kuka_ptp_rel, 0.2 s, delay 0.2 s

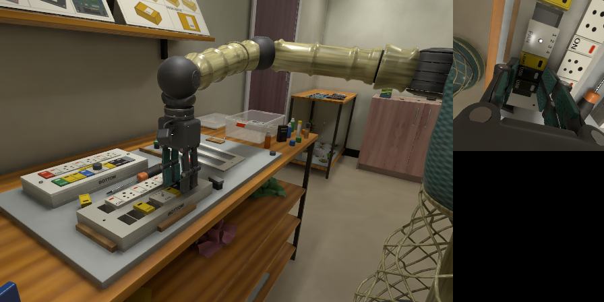R joints 95 43 80 97 93 83 10, 786 -190 855, -1 0 -100, 68 -73 0, 41. Torso joints 568. Base. Camera 841 389 1138, -26 -91 -34, -97 25 5

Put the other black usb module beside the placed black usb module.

PTP_REL {A1 0.05, A2 -0.05, A3 0.01, A4 -0.07, A5 0.07, A6 0.07, A7 -0.03}
GRIP(55.9)
